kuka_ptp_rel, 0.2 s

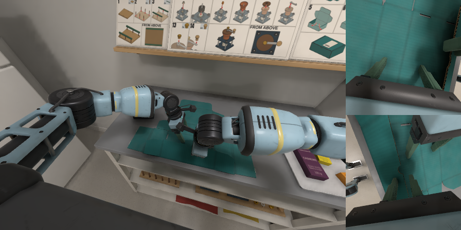R joints 111 18 -104 107 66 -70 5, 471 -5 55, 31 12 -94, 95 -1 32, 30. L joints 104 24 -100 76 101 -58 -42, 562 57 18, 0 -38 -93, -100 0 0, 85. Torso joints 448. Base. Head 14 44. Camera 166 20 517, 70 17 -69, 24 -97 0

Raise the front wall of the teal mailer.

R: GRIP(29.9)
L: GRIP(86.0)
